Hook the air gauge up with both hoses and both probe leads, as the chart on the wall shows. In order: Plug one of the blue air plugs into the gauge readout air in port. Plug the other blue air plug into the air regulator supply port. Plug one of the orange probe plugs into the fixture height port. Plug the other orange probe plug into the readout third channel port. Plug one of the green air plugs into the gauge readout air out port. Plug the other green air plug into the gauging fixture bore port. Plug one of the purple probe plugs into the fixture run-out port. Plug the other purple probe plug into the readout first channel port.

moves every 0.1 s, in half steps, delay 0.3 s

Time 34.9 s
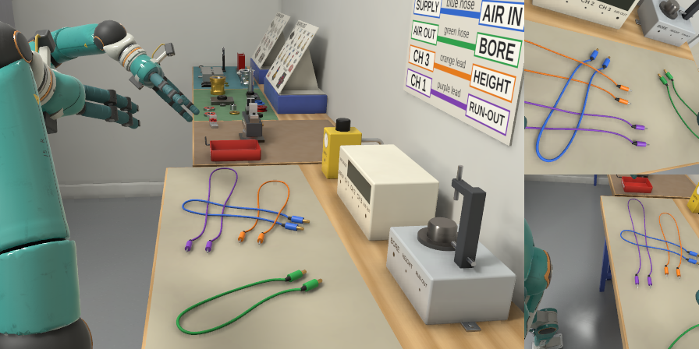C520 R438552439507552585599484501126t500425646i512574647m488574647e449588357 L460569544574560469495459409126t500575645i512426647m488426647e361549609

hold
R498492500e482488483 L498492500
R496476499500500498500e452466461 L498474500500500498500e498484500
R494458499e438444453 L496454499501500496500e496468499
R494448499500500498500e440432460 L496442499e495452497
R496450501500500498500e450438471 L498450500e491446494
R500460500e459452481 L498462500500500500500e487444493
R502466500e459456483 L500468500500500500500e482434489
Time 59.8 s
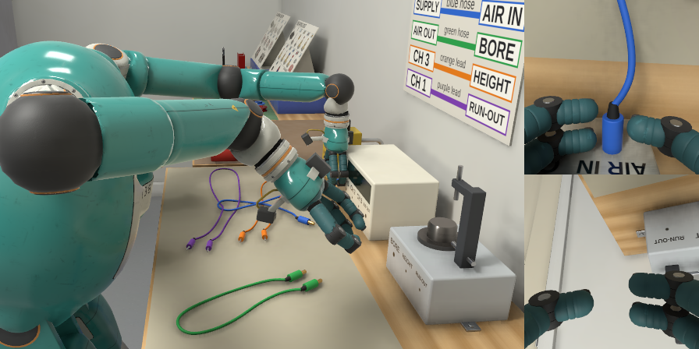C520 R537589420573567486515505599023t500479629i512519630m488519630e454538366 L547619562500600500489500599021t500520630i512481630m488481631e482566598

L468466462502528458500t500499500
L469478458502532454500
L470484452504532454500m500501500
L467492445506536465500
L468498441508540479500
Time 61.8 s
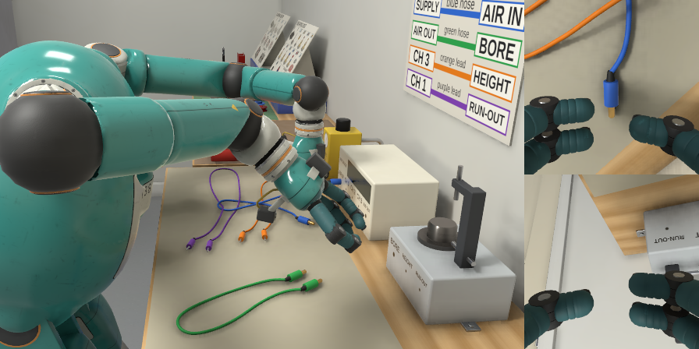C520 R537589420573567486515505599023t500479629i512519630m488519630e454538366 L527615525500600500571500570023t500521630i512481630m488480631e487562588

L495550503500502500500
L498536502
L500526500
hold
L500504500
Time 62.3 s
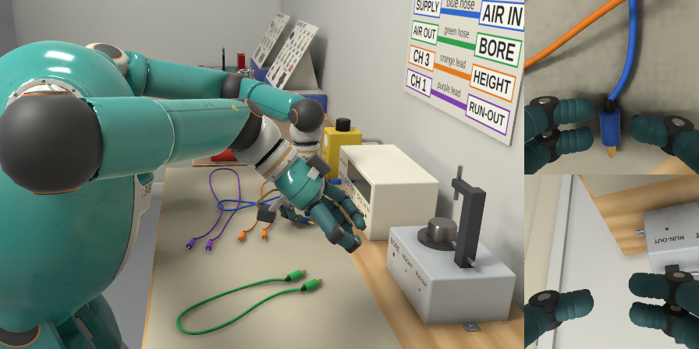C520 R537589420573567486515505599023t500479629i512519630m488519630e454538366 L526628527500600500573500569023t500521630i512481630m488480631e485569589

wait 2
L498504500500500500500t500496500i500505500m500505500
hold
Lm500505500
Lt500497500i500505500m500505500
Li500505500m500505500
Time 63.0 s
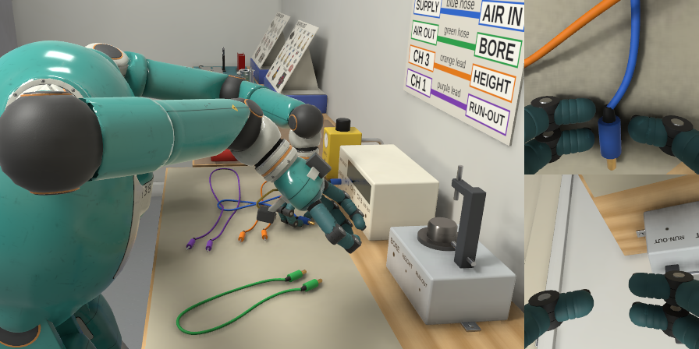C520 R537589420573567486515505599023t500479629i512519630m488519630e454538366 L526631527500600500573500569019t500519629i512482630m488482630e485571589

Lt500497500
Lt500502500i500504500m500499500
Lt500499500i500501500m500501500
Lt500494497i500505498m500506498
Lt500489495i500508496m500509496
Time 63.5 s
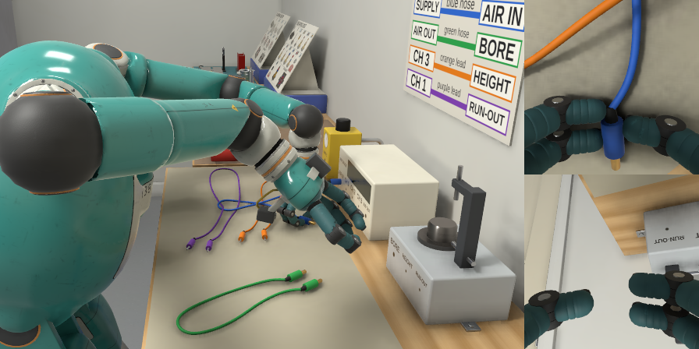C520 R537589420573567486515505599023t500479629i512519630m488519630e454538366 L526631527500600500573500569010t500516629i512488630m488488630e485571589

L500494500t500488493i500510495m500511495
L500476500t500488494
L501452504499498494500
L498432510497496485500
L496428520491492472500t500488493i500510495m500511494e482464556
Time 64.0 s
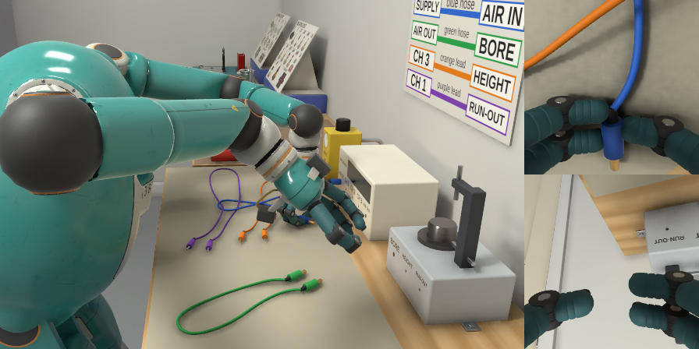C520 R537589420573567486515505599023t500479629i512519630m488519630e454538366 L526630527500600500573500569007t500514628i512490630m488489630e485571589

L495440528488490457500
L494454535485488448500
L492462543486486445500
L491470549485484447500
L492478555487484447500
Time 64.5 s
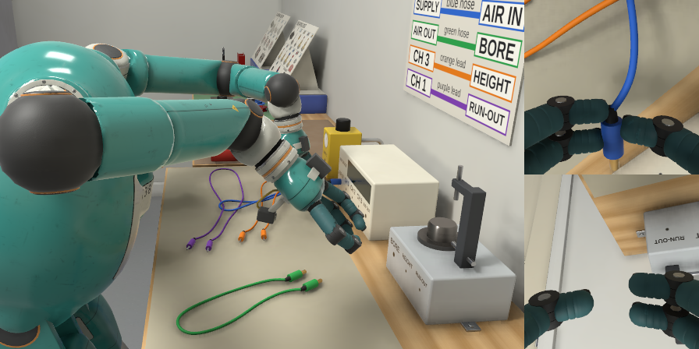C520 R537589420573567486515504599023t500479629i512519630m488519630e454538366 L526613531527596494566486574007t500514629i512490630m488489630e481563601

L492482568488480453500
L493480580490476466500
L496484591492472478500
L495492595494468491500
L497498597494468499500
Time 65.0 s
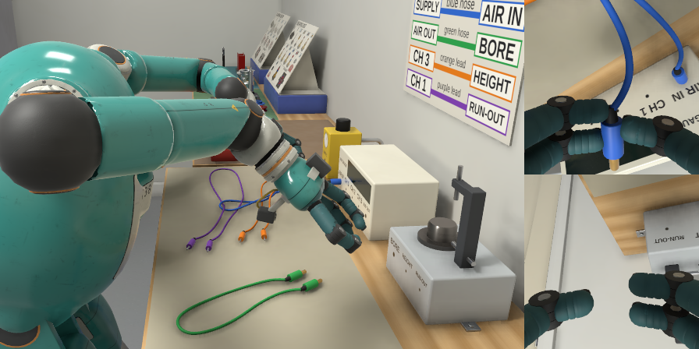C520 R537589420573567486515504599023t500479629i512519630m488519630e454537366 L524605547569571492541470586007t500514629i512490630m488489630e462565621

L496504599493468505500
L497512595493470515500
L501516586492474531500
L502518576490476543500
L505514564489480551500
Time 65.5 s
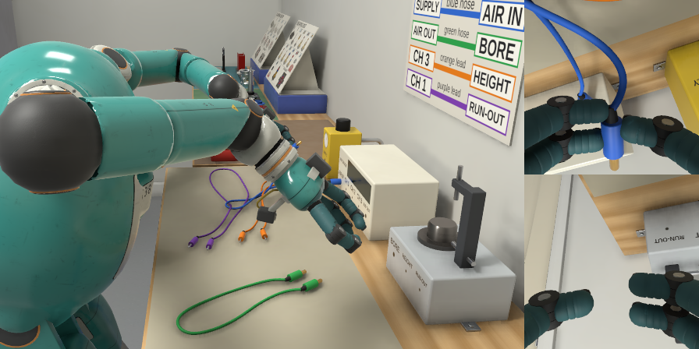C520 R537589420573567486515504599023t500479629i512519630m488519630e454537366 L522604574572569509513474596007t500514629i512490630m488489630e444560633

L506516558486484554500
L508518554484486554500
L515526552482488554500
L524534547482490552500
L532542534487492540500
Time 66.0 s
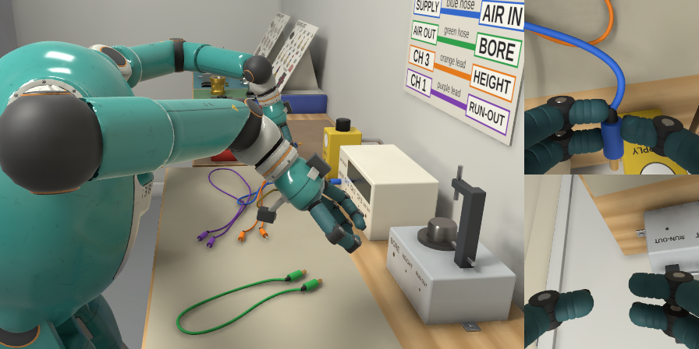C520 R537589420573567486515505599023t500479629i512519630m488519630e454538366 L522609594534594510502488599007t500514629i512490630m488489630e442553634

L543546520494494519500
L543536510
L533520506
L522508504
L510502502
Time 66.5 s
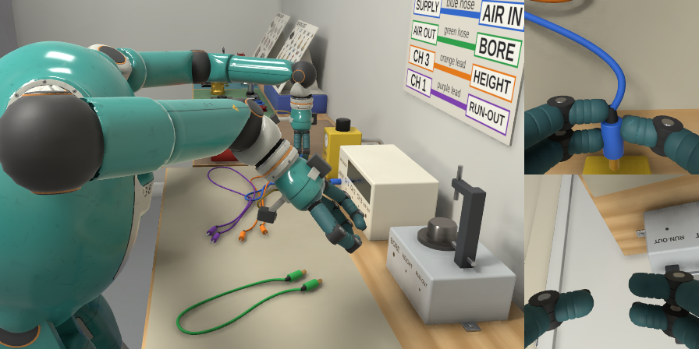C520 R537589420573567486515505599023t500479629i512519630m488519630e454538366 L530620603499600499496501600007t500514629i512490630m488489630e457559626

hold
hold
L512500502500500498500t500486491i500512493m500513493
L522500504500502498500t500484490i500514492m500515492
L522500502t500483489m500515491
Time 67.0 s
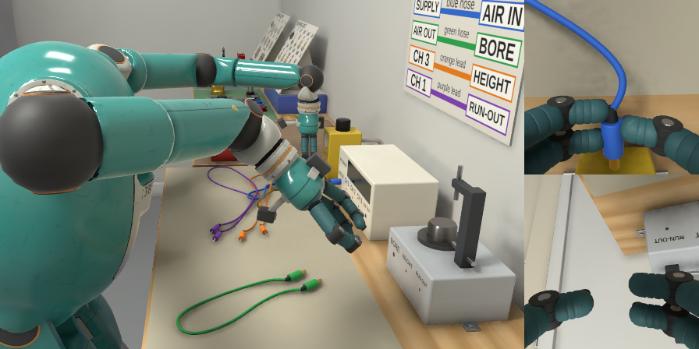C520 R537589420573567486515505599023t500479629i512519630m488519630e454538366 L534621603500600500496500600007t500514629i512490630m488489630e461561623

L516500503
L512500502
L510498502
L508500501
hold
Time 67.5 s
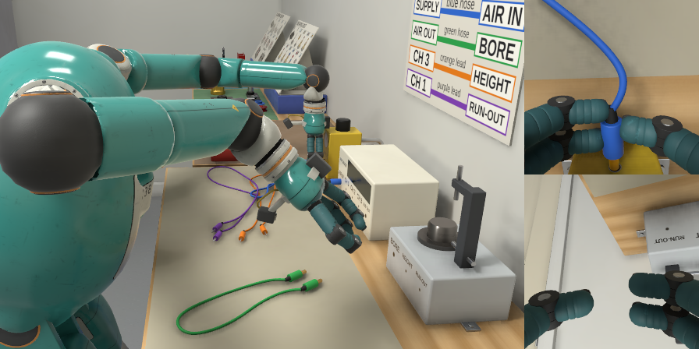C520 R537589420573567486515505599023t500479629i512519630m488519630e454538366 L538621604501600500497500600006t500513628i512490630m488489630e464562620

hold
hold
L510500500
L514498501
L516500501
L518500501
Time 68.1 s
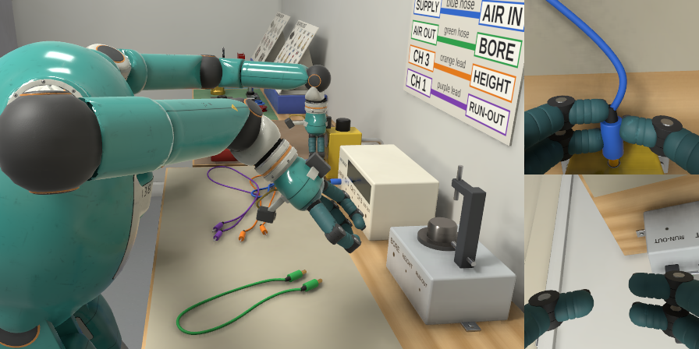C520 R537588420573567486515505599023t500479629i512519630m488519630e454538366 L539621604501600500497500600006t500513628i512490630m488489630e465562619

L520498502
L522498502
L518500501
hold
hold
